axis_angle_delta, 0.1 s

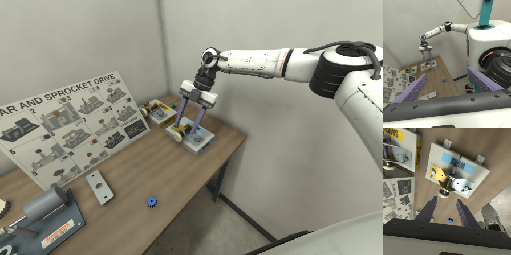R 549 -121 978, -11 42 -90, -71 -67 -22, 62. L 223 280 1244, 22 -86 -45, -97 -24 -1, 128. Base. Head -17 43. Camera 149 -24 1362, 69 -22 -69, -30 -95 0

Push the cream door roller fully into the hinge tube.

right position: -1.9 -2.3 1.7; rotation: 0.06 -0.74 0.67 21.7
left rotation: 0.87 -0.24 0.44 0.1
